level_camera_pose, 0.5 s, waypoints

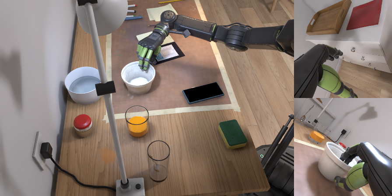R -21 787 828, -32 79 -52, -42 -61 -67, 33, tips 15 23 124, 24 70 125, 6 71 125, -10 40 65, -22 40 58. L 320 494 191, 0 100 0, 64 0 77, 96, tips 15 12 123, 21 -106 124, 4 -106 125, -13 -107 122, -28 -104 102. Camera 846, -2 76 64, 100 2 0
R495697457468579448458439433033t500500500i500500500m500500500r500500500l500500500 L580623298500600500564500577096t500500500i500500500m500500500r500500500l500500500

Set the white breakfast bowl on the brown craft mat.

R498680463468579448458439433032t500501500r500500501l501500502 L580624298500600500564500577096
